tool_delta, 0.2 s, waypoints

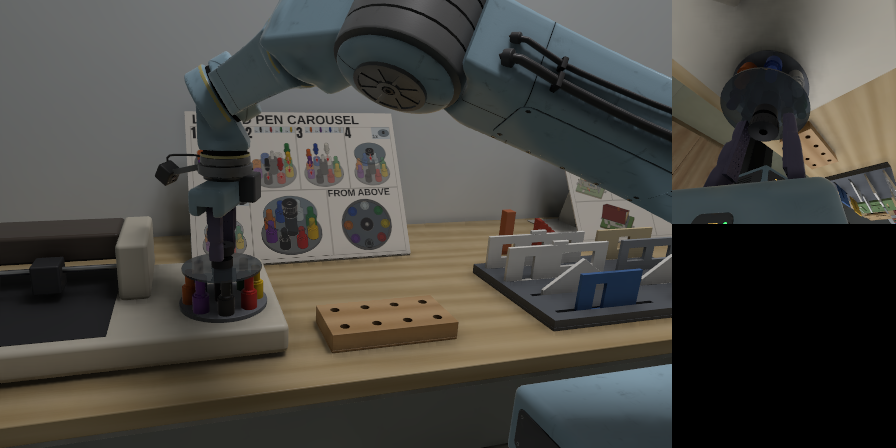R -138 231 673, 0 100 -1, 13 1 99, 38. Camera 358, 1 29 96, 100 -4 0

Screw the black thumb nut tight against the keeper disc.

R508498500500499447500
